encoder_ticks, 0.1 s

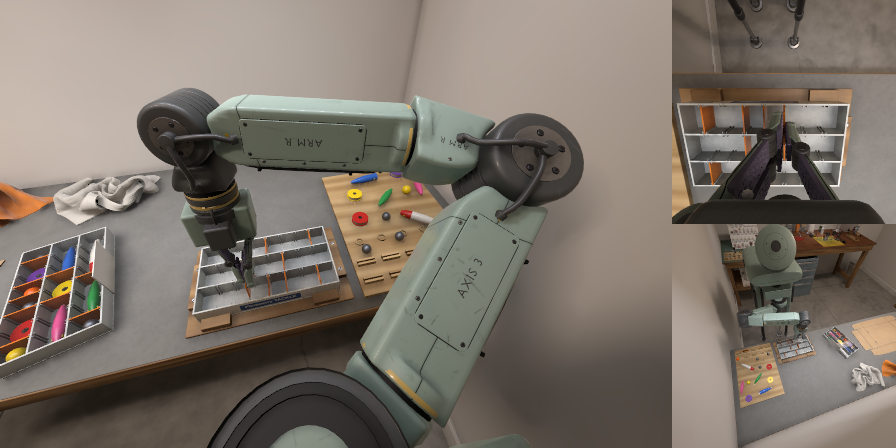R joints 59 112 -66 130 -51 95 76, 507 74 890, -12 0 -99, 0 100 0, 2. Torso joints 530. Base. Head -14 46. Camera 234 -19 1261, 67 -17 -72, -24 -97 0
2724,3320,1299,3525,1465,3126,2916,2,530,0,0,2048,1888,2572

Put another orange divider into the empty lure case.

2722,3319,1293,3525,1463,3123,2918,0,530,0,0,2048,1889,2571
